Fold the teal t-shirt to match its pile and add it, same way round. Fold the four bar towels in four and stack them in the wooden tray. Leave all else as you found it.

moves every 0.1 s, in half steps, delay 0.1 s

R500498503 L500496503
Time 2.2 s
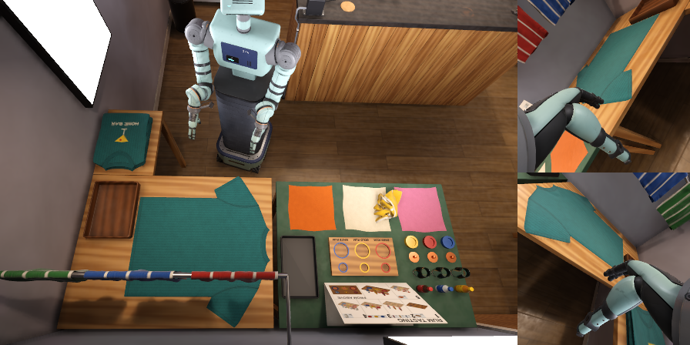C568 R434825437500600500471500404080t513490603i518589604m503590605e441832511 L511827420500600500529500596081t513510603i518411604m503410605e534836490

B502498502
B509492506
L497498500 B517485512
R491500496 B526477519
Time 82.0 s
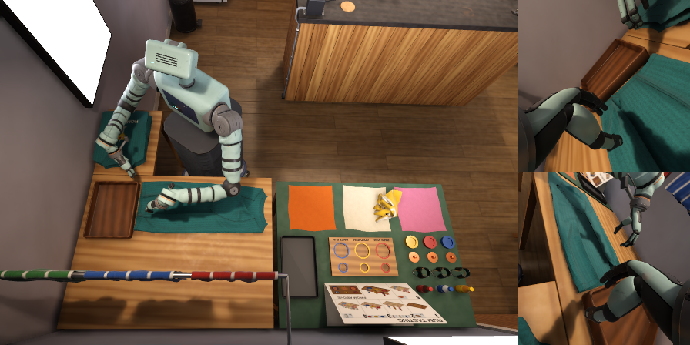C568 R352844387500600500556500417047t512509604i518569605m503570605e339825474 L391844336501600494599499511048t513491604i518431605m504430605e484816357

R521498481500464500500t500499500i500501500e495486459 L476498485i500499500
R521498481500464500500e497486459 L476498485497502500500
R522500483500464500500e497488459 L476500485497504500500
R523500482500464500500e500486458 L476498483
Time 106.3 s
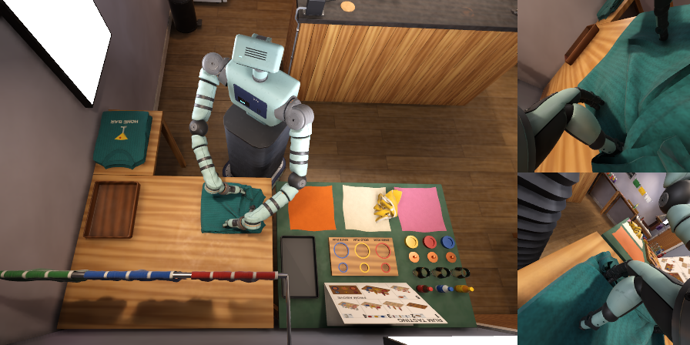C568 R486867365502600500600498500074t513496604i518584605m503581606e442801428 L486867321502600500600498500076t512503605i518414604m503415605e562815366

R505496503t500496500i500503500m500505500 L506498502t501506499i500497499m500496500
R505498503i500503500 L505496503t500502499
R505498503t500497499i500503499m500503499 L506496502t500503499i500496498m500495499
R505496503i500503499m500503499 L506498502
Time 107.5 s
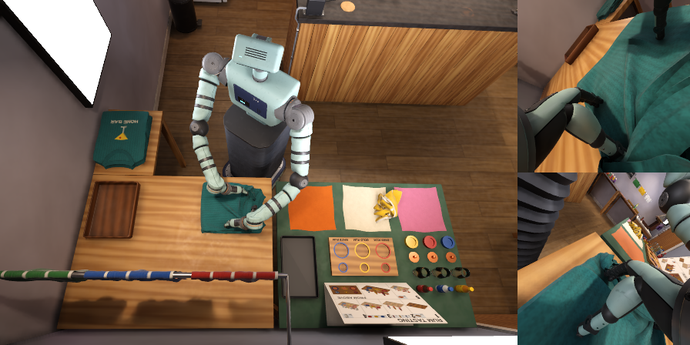C568 R488867365502600500600498500080t512489603i518589604m503589605e443800427 L488867321502600500600498500081t513510603i517410604m504408605e564815367

Li501501500m500502500
Lm500502500
Lm500502500
hold
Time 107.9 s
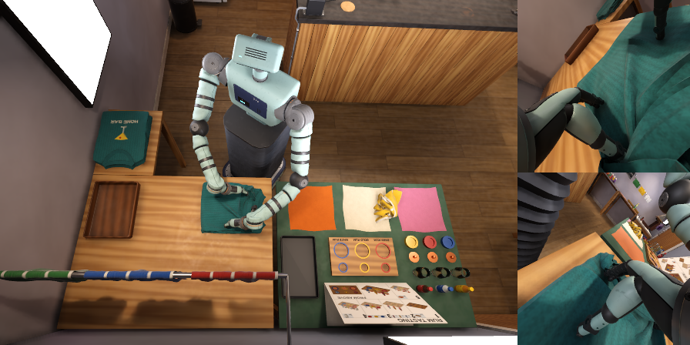C568 R488867365502600500600498500080t512489603i518589604m503589605e443800427 L488867321502600500600498500081t513511603i518413605m503409605e564815367

Li500497499m500502500
Li500496498
hold
Li500496498
hold
Li500495498m500501501
Li500495498
Li500495498
Lm500501500
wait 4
Lm501500500
Lm501500500
Lm499500500
Li500498499m499500500
Li500499499
hold
Li501498499
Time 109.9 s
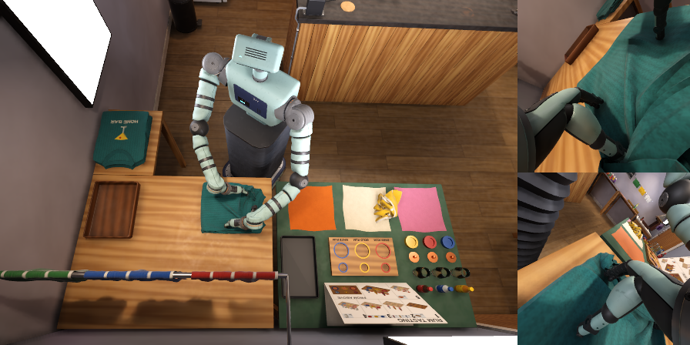C568 R489867365502600500600498500080t512489603i518589604m503589605e443800427 L488867321502600500600498500081t513511603i518411604m503410605e564815367

hold
L502496501
R505494503499500504500 L506494502499500504500
R512492504500500510500 L510492503499500509500
R519490504500500514500e509476484 L518492503500500514500
R525490503500500517500e513466478 L525492503500500517500i500499499
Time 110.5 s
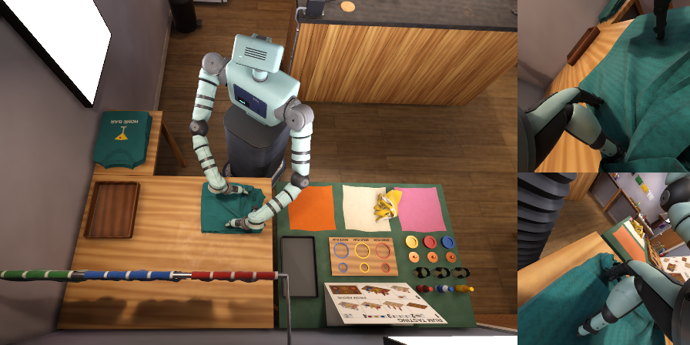C568 R490867365499600500600501500080t512489603i518589604m503589605e443799427 L489867321499600500600501500081t513511603i518412604m503410605e567815367

R525494503501500513500e518474481 L526492501501500513500
R525496503e520488489 L525496503501500506500
R520496502499500502500e519494494 L522496503
R520496502 L522496503
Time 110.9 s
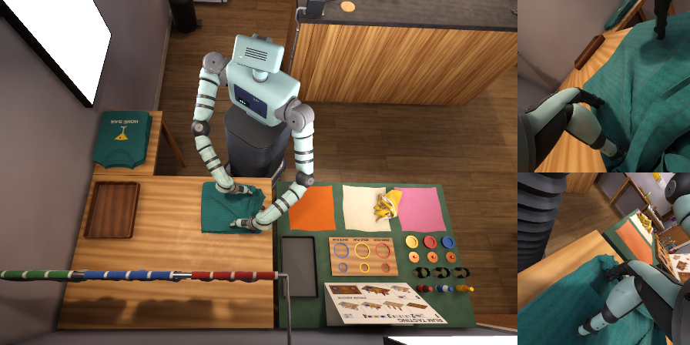C568 R495866365490599500599510500080t512489603i518589604m503589605e446794423 L494866321490599500599510500081t513511603i518414605m503410605e573817370

R522496503 L524498505
R523496502 L525498503
R523496502 L525496503
R522496503 L524496505
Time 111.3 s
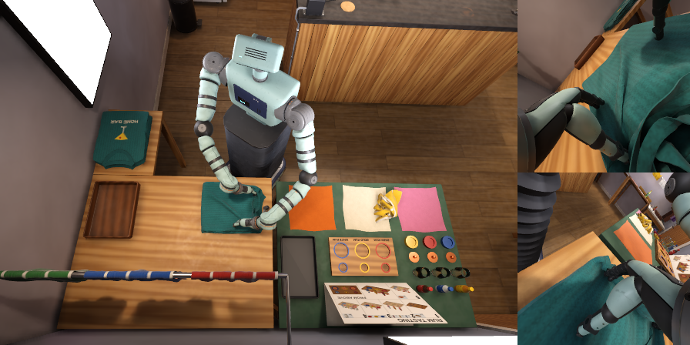C568 R500866364489599500599511500080t512489603i518589604m503589605e451793422 L500866321490599500599510500081t513511603i518414605m503410605e578817371

R518498503 L519498504
R512498501 L512496504
L505496503
hold
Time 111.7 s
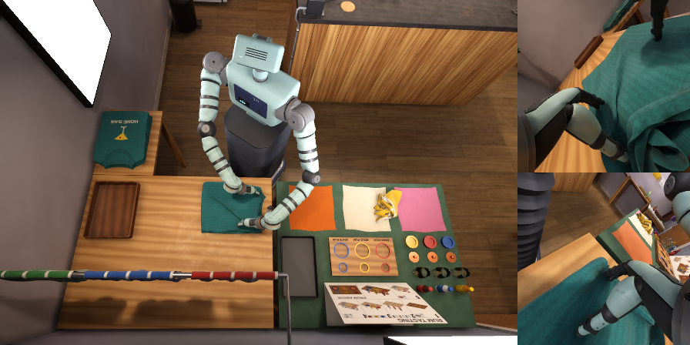C568 R504866364489599500599511500080t512489603i518589604m503589605e454793422 L504866322490599500599510500081t513511603i518414605m503410605e580817372

R499496504
hold
hold
hold
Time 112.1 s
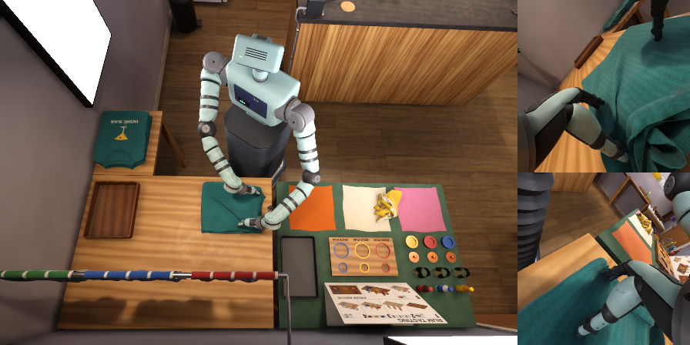C568 R504866364489599500599511500080t512489603i518589604m503589605e454793422 L504866322490599500599510500081t513511603i518413605m503410605e580817372

hold
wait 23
R498474503500504497500 L500472503
R495450504499510494500t500501500i500499500 L500450503i500499500
R490440503500516493500i501500500 L498442503
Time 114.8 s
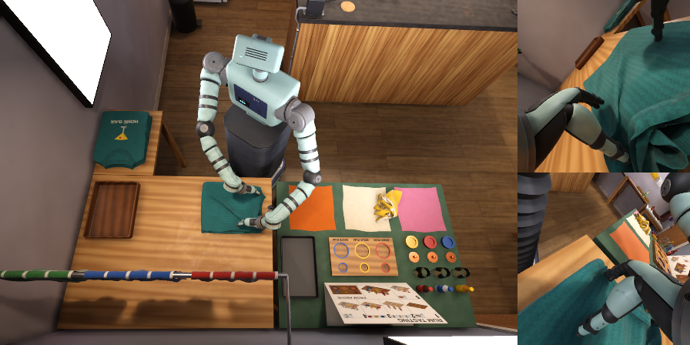C568 R504862364491600500600509497080t512489603i518589604m503589605e452792421 L504862322490599500599510500081t513511603i518412605m503410605e581816372

R485444504500522493500t500501501i500499500m500499500 L495444504t500499501m500501500
R482456504499530494500e446466503 L494458501500498500500e500490490
R481472506498536496500t500501501 L494472501500498497500t500498501i500501500m500502500e495496494
R477480505500536497500m500499500 L492480501500498497500e491494491
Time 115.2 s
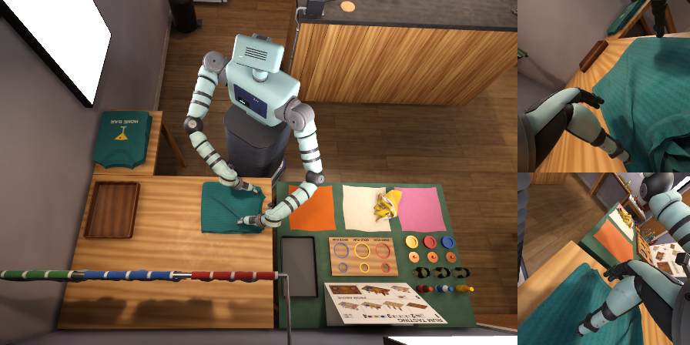C568 R501852364495600500597505478080t512490603i518588604m503589605e439785422 L503853322490600500600510500081t513510603i518412604m503411605e584812369

R473480508500536497500t500502501i500499501m500498501 L490484500500498497500t500498501i500502501m500502500
R470482508498538499500 L488484499500498497500
R467484508498538499500t500502501i500498501m500498501 L486484500500498497500t500498501m500502500
R466484510500536497500t500504501i500495501 L484486501500498497500t500496501i499504501
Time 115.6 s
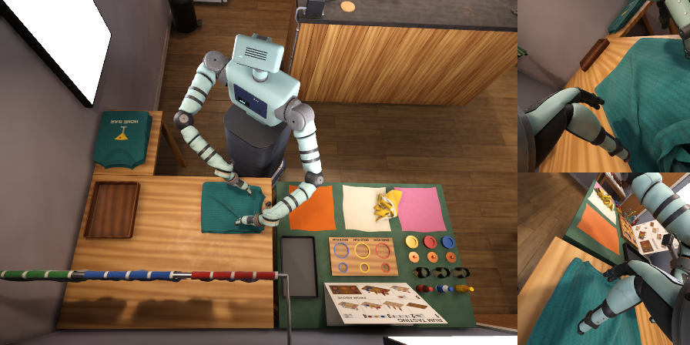C568 R495849365496600500587504451080t513492604i518587605m503587606e429777423 L501850321493600500600507502081t513508604i518413605m503413605e582811367

R466484510501536498500t500501500i500498500m500499499 L483488500501498498500t500499500i500501500m500502500
R464486509500538500500t500504501i500498500m500499499 L484488498501496498500t500496501i500502500m500502500
R463488511498538499500t500511502i500495501m500497500 L484490498500496497500t500490502i500505501m500504500
R463490511498538499500t500500499i500501500m500499500 L481490499500498497500t499500500i500500499m500501500
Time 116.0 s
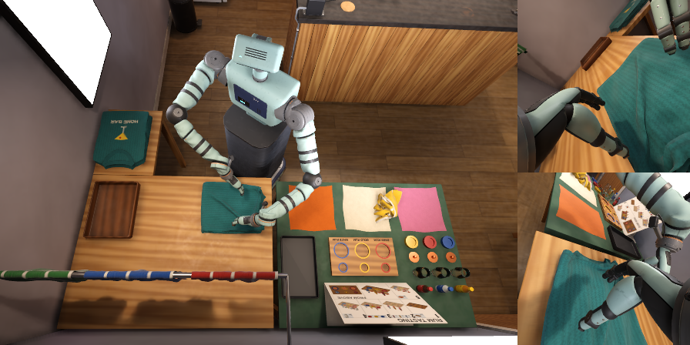C568 R487846367497600501570502428075t513496605i517583606m503585605e423767425 L497848320495600500600505504076t513504605i518417606m503416605e579810366

R463492511500538500500t500497499i500502499 L481490499500498497500t500502499i500500499m500501500
R463492511501538498500t500499500i500499500m500498500 L481492499500498497500t500501500i500501500m500501500
R464492509500538497500t500499500i500499500 L481492499500498497500t500501499i500501500
R467494508498536499500t500503500m500499500 L480492498500498497500t500498500i500503500
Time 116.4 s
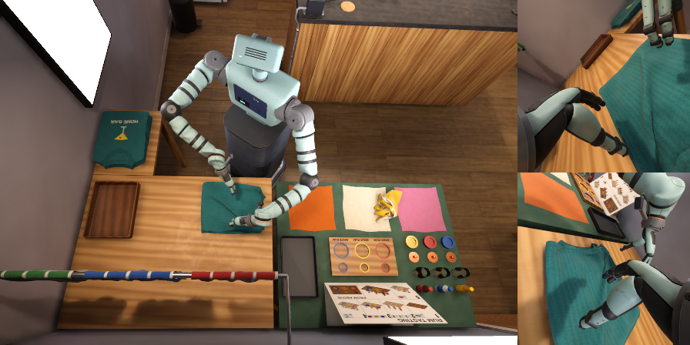C568 R479845368499600501546502411073t513497605i517582606m503583605e416768429 L493847319497600500600503506072t513503605i518419606m503417605e576809364

R470494508498536499500t500509501i500496501m500498500 L481494499500498497500t500493501i500506501m500503500
R474494506498538499500t500499500i500501500m500499500 L481494499500498497500t500501500i500501500m500501500
R474496506500538500500t500505500i500496500m500496500 L482492497500496497500t500495500i500503500m500503500
R478498504500538500500t500496499i500501499m500499500 L484492498t500503499i500497499m501500500
